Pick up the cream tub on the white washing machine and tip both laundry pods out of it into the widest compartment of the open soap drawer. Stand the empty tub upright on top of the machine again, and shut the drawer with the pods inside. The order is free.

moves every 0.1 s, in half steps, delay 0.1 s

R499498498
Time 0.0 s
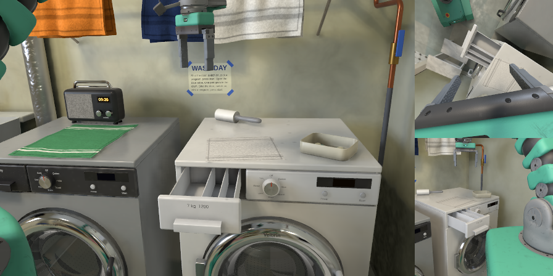C517 R493517467500600500446500584110e464442415

R503502501502500499500
R511506505504498495500
R527516511508496490500
R541526518513494487460
R559538525518494480460
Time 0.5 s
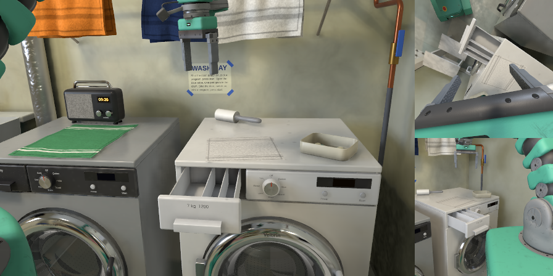C517 R497520469505600504444499583110e464443415

R569548530522492475460
R574554534524490471460
R578552536526490470468
R579552533527490472500
R580550535527488472500
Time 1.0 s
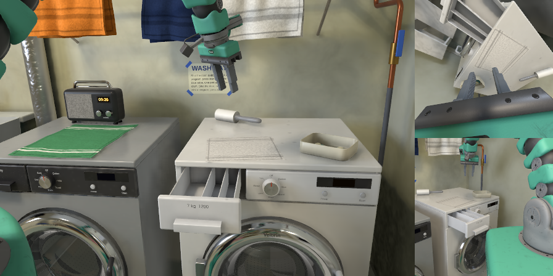C517 R518535479527593526437496577038e469452415

R581554537526488470500
R581552537526490470500
R584556537526490470500
R587556538525490473500
R587552538523490474500
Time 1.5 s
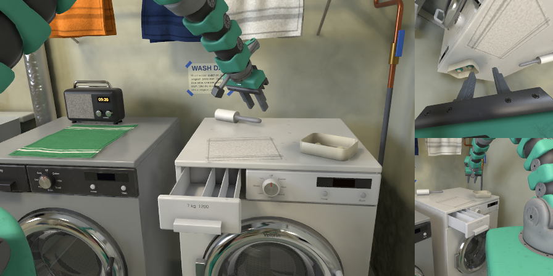C517 R541550489544576548428497570038e480468418

R588552536522492475500
R581544537520494479500
R570540532516494484500
R570532527513496487500
R566530522508498490500
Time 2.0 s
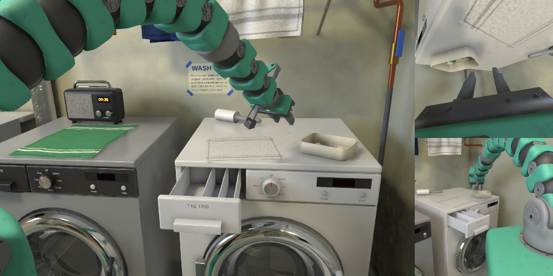C517 R560562498552561560425499566038e492486420

R562526520505498494500
R539520522
R526508516503498498500e517536508
R512504504e509518503
hold
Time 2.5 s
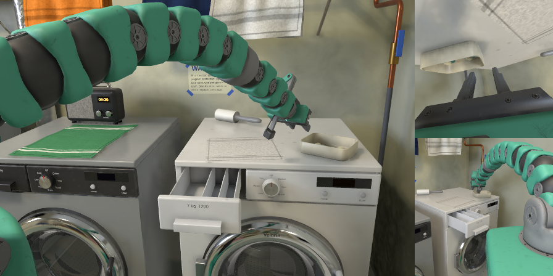C517 R572568503553558562424500565038e502502422

hold
R498494501
hold
hold
R497494499
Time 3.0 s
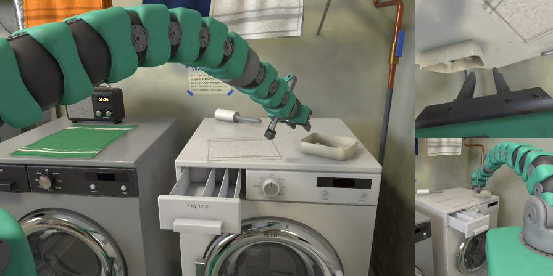C517 R573568503553557563424500565038e502502421

R497492499
hold
hold
hold
R502504503
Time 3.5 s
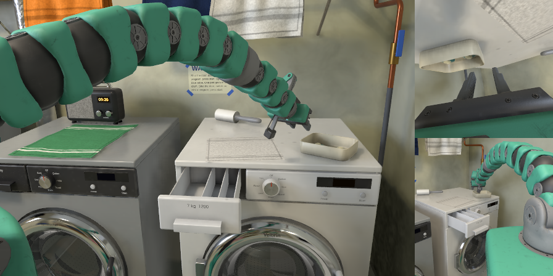C517 R572567503553557563424500565038e502502421

R507512507
R515528514
R521540520
R522546521
R520532518
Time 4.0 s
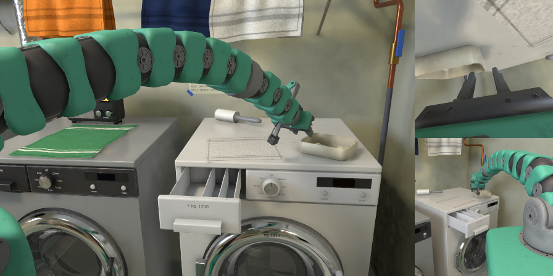C517 R577575507553558562424500565038e505515425

R512526514
R509520513
hold
hold
R501494497
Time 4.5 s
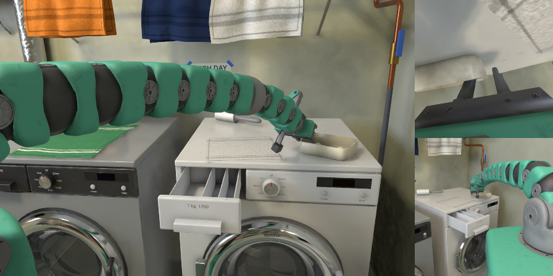C517 R579580510553558563424500564038e505524426

R500498500500500500462
hold
hold
R499496498
hold
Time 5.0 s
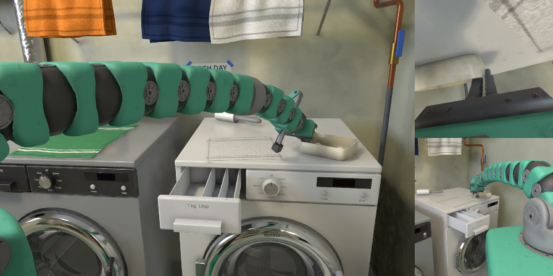C517 R579580510553558563424500564002e505525426

hold
hold
hold
R499486498500502500506
R494476499
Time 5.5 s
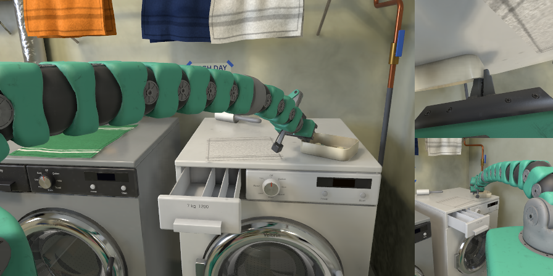C517 R579580510553558562424500565002e505524426

R481462496500502500500
R461454493499504503500
R434458489496508508500
R416466487495512511500e429416520
R402478485494514512500e420428518
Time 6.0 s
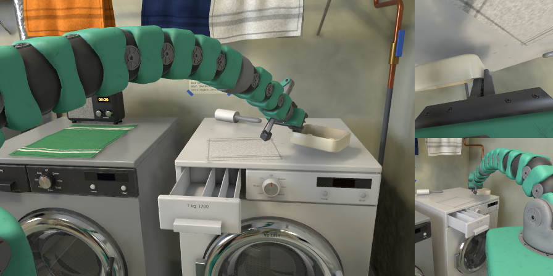C517 R570571508553560560427497568002e499509428

R393480486493514515500e420436514
R393480489492516517500e425440508
R395482485492516517500e433444505
R395476485492516520500
R393476482493516525500
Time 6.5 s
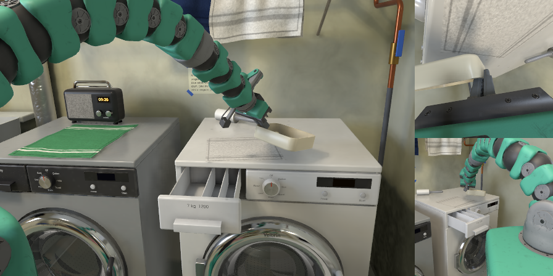C517 R542566504551570550437490577002e480491429

R393474482492516527500
R394474480492516527500
R394472480493516529500
R394476480495516528500
R392476477496516529500
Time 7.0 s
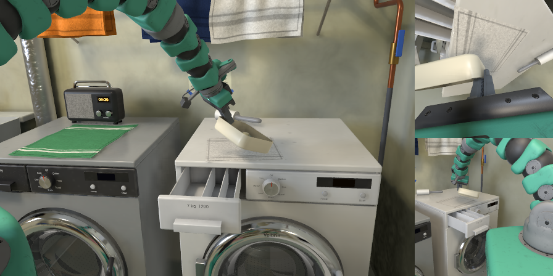C517 R514560499538584540453480586002e467476427

R392476477497516531500
R394480476498516533500
R394482476498516533500
R394486473498518533500
R401488473500516532500
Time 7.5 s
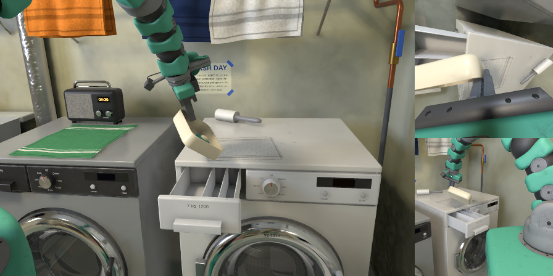C517 R485556493518592535474470592002e460464421

R411488476501514526500
R425492479499512523500
R449494486500508517500
R470494492501506512500
R485498496
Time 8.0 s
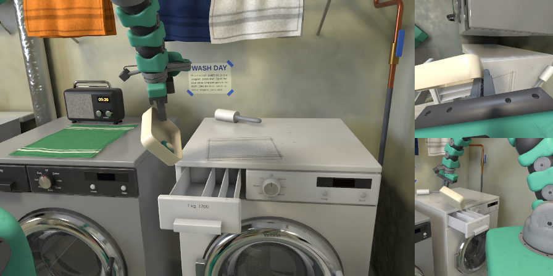C517 R466554488503594535491465593002e457458415

R493498497
hold
hold
hold
hold
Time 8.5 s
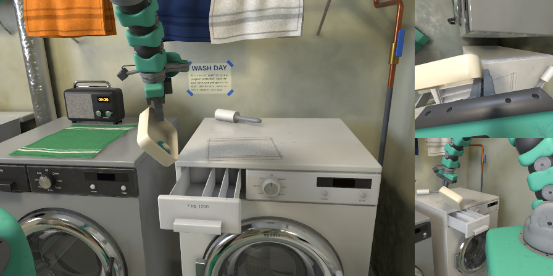C517 R465554488502594535492465593002e457458415

hold
R501500497
hold
R500498500
hold
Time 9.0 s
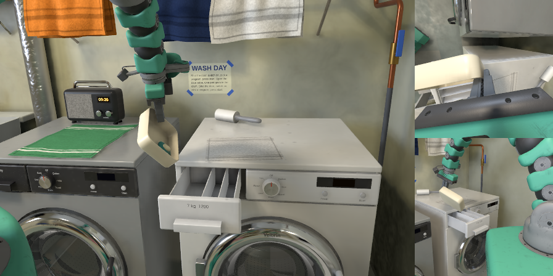C517 R466554487502594535492465593002e457459415

hold
R501500497499500503500
R503504498500500507500
R508510497501500516500
R512516496503500522500
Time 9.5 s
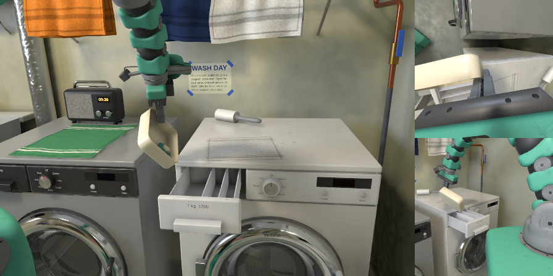C517 R466555487499594535493465593002e459460415

R518524495505500528500
R520530494506498530500
R522530492504500531500
R522524492504500531500e534556501
R523518494504500531500e533548506
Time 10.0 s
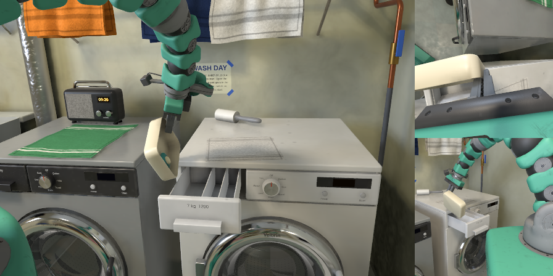C517 R471563486473588539503461592002e471474411

R525510495506500530500e535544508
R524504496506500530500e536542509
R524500496506500530500e537542511
R525498495504500531500e543542514
R524498496506500530500e544546511
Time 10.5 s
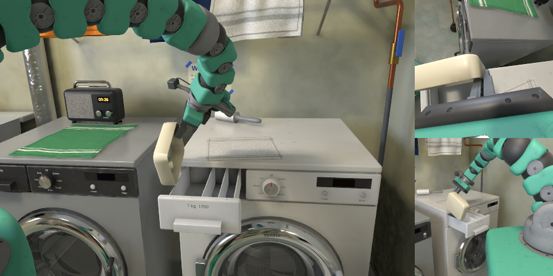C517 R478566485449575543515458590002e480486412

R528498495506502530500e544552508
R525498495505502533500e543562507
R523502494504500531500e540568509
R525502495506500530500e547568504
R524502496506500530500e558560499
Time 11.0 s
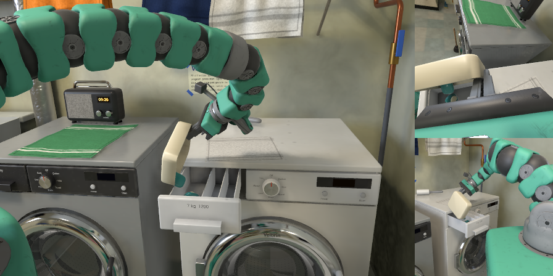C517 R485566483430554546528460588002e494503415

R524504496506500530500e560556492
R518502495506500523500e548544496
R512502496503502515500e527532494
R503498498e512514496
R501498497499500503500e505506497
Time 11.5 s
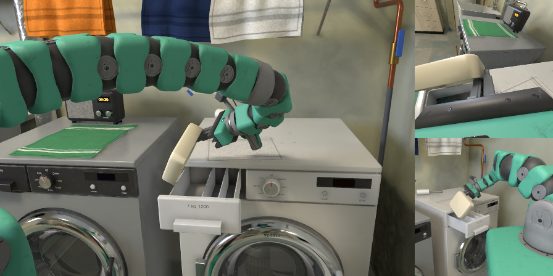C517 R489567483422539548534463586002e504513414

Re503500501
hold
hold
R496494501501500497500
R491488501500500493500e498466497
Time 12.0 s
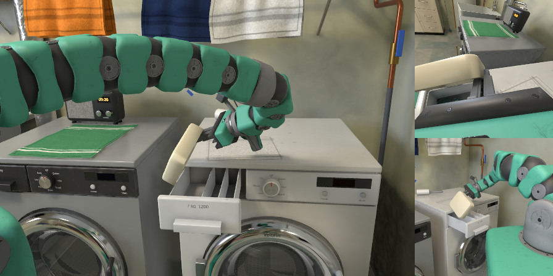C517 R490567483421539548534463586002e505513413

R484480501497500485500e497432495
R481472504495500479500
R473466504494500470500
R472460505493500466500
R479460505494498463500
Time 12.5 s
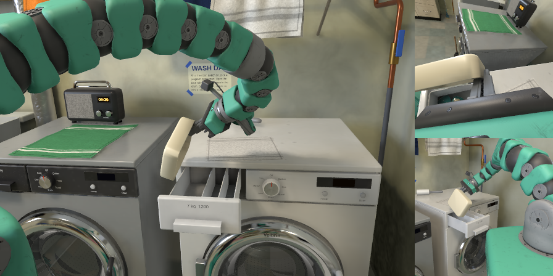C517 R484560484432556547526459587002e499490412

R486464505493496461500
R496468508494496463500
R502468511495494465500
R519474514495492465500
R531480517497490463500
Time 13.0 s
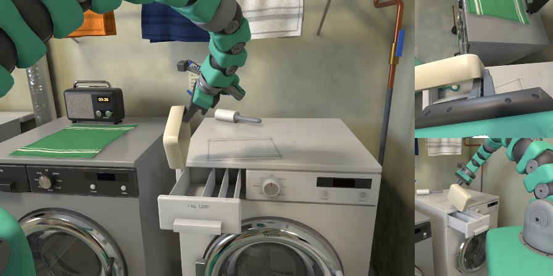C517 R484553487453579540507458590002e488471415

R544486518498488465500
R555492520499486467500
R562500520499486467500
R568502521501484466500
R570506520502484467500
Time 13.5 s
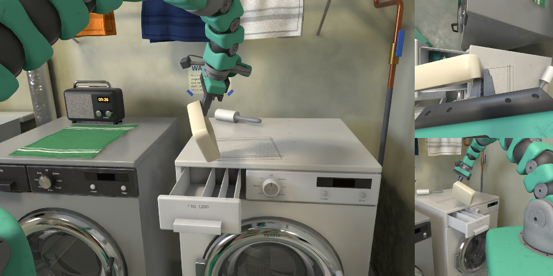C517 R498551492474590535484460590002e485470421

R570508520502484467500
R570506520503484466500
R569512518506484467500
R571514519506484467500
R571514519506484467500
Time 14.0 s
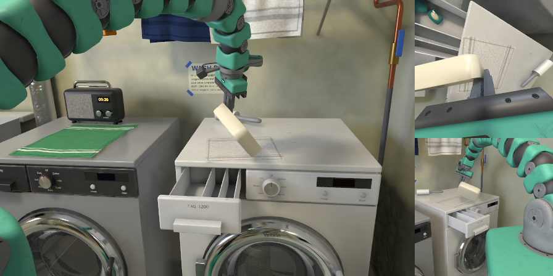C517 R517555497496594535459467585002e486475426

R570514520509484467500
R572518516509484467500
R567522517509484467500
R571524519512484468500
R573524518513484469500
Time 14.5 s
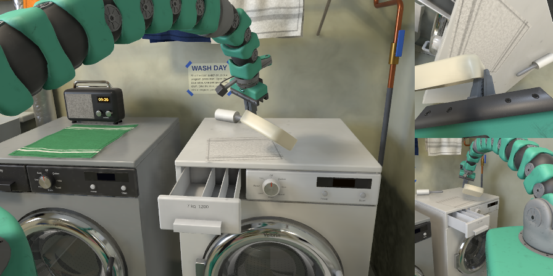C517 R536559503518588543438476574002e489483428

R575526517513484469500
R573526518515484468500
R572528516515484468500
R572532516516484470500
R575530517517484469500
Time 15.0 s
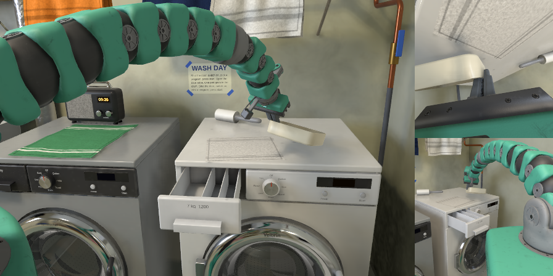C517 R557567510534573559421490560002e499499427

R575530517518484470500
R566536515518486473500
R543538509512490482500
R521542505508494490530
R506534498
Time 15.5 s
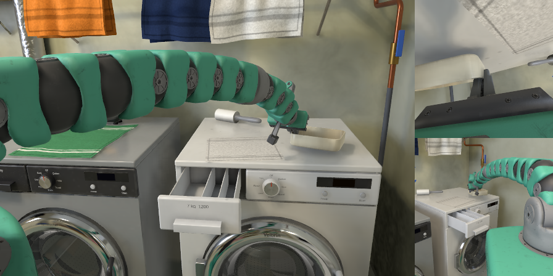C517 R571576514540559570413500550002e508518423

R502520499
R502504496
R501500497
hold
hold
hold
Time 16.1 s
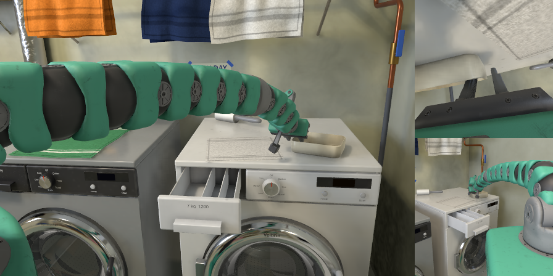C517 R572580513540558571413500550032e509524422

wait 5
R498486497
R494474492
R485458481498500501500
R468452468495498503500
R450458449489494505500
R435470433483492507468
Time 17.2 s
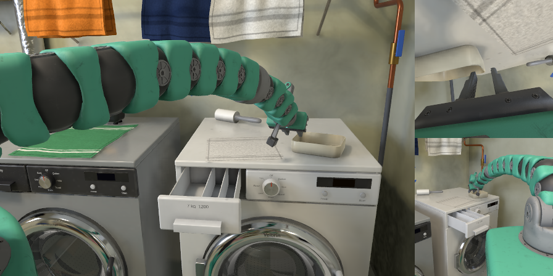C517 R568573510540559570413500550032e508513419

R423486424478490508500
R418498420477490509500
R416510417478490510500
R416512420478488510500e444462468
R414516418476488511500e434460482
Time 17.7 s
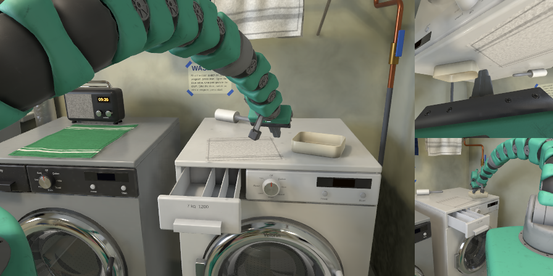C517 R547571488530574560409503542000e493493406

R417516421476490511500e432464496
R416516420476490511500e421466506
R416518420475490510500e417466521
R416518420475490510500e421464530
R416516420475490510500e431460530
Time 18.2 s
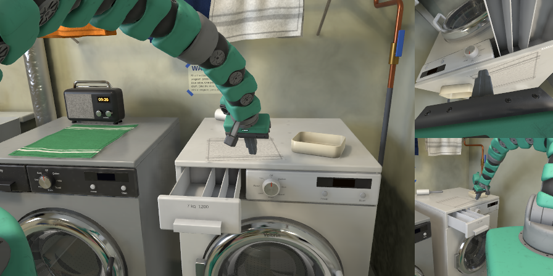C517 R526577466520586546406504533000e471484407

R411522420475490510500
R410524421475490510500
R410524419474490511500
R413530419474490511500
R419534427478490510500
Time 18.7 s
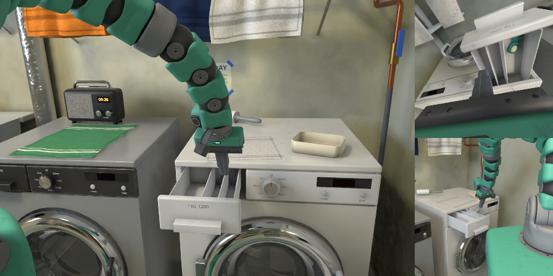C517 R505583445510595529403503524000e452482411

R426542439481490508500
R445554455487492506500
R464562479
R482554491
R492536498501498502500
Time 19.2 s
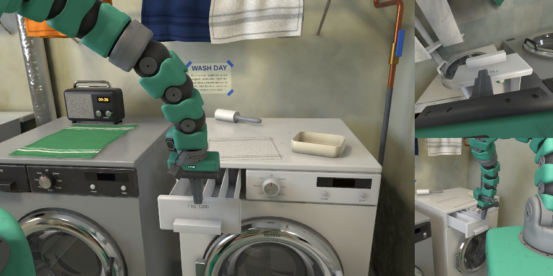C517 R491595433504598520402501518000e446488413

R495518503
Re576452508
R498498501
hold
hold
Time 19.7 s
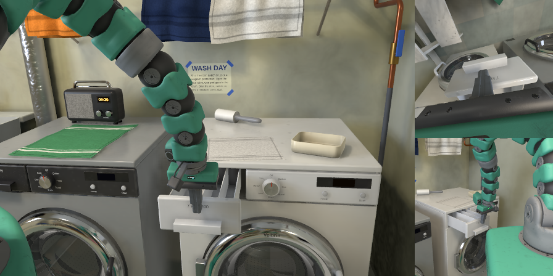C517 R491600434503598521401500517000e457485415

hold
R503500508502502499500
R506502523503502498500
R509502542506500498500
R511500563508500497500
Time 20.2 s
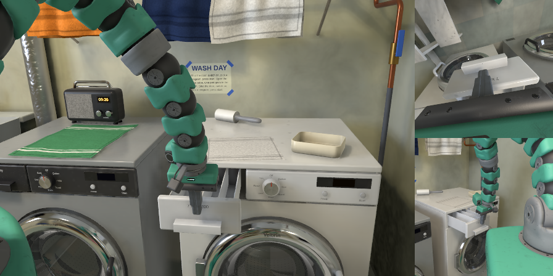C517 R491601436504597522402500518000e458485415

R514498577509500499500
R515498585509500499500
R514496587511500498500
R513498586511500498500
R515494589511500498500
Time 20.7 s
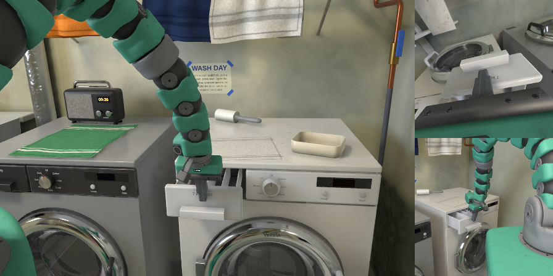C517 R495601458506596529402501518000e463489421

R516496586511500498500
R513496579512500499500
R511496565513500498500
R508496550513500498500
R504498541512498499500
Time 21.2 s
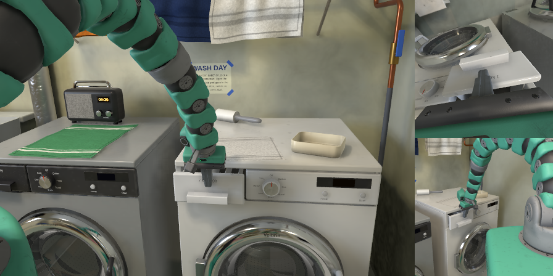C517 R499601477508593537402501518000e469494424

R504498531
R503498522504500499500
R501498516
R502496513
R502496511
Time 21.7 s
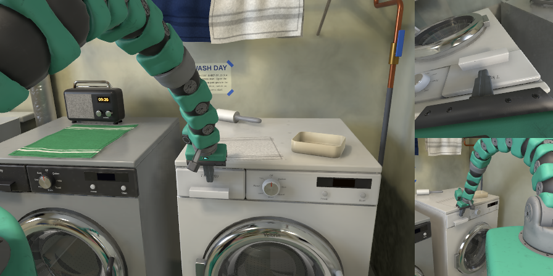C517 R500601484507591541402500518000e471496425

R501496509
hold
hold
R501492502
R498482494
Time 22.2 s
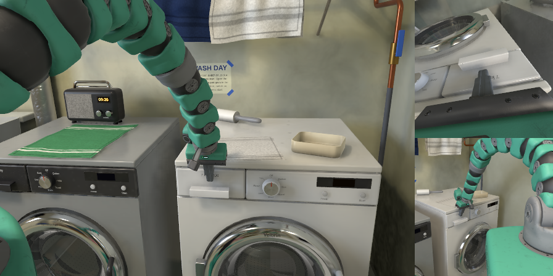C517 R500601485507591540402500518000e472496426

R497462485
R497442478
R498422482
R497408492500500500540
R499408498500500500540
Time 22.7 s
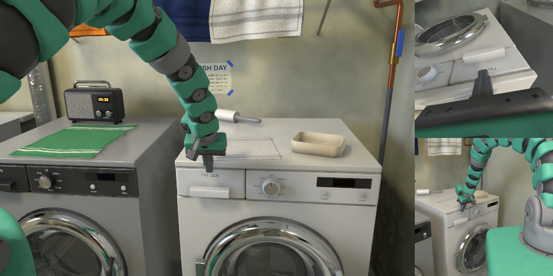C517 R499590481508591542402500518000e467487423

R496426498498500501540
R499448498498500501540
R500468500500500500540
R500484500500500500540
R497494499500500500530
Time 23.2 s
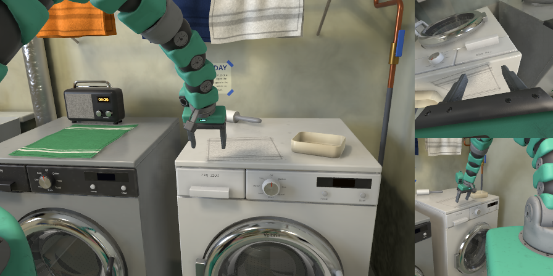C517 R499573481508591542402500518095e463474419

hold
hold
hold
hold
hold
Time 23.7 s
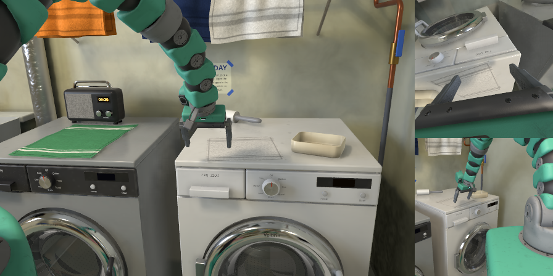C517 R499573481508591542402500518110e463474419

hold
hold
hold
hold
hold
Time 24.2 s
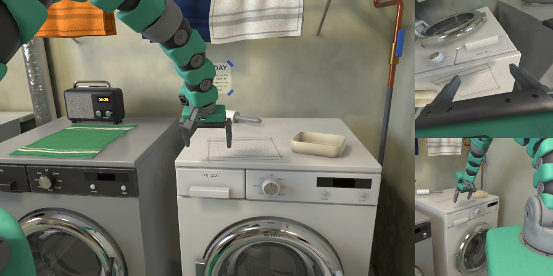C517 R499573481508591542402500518110e463474419

done
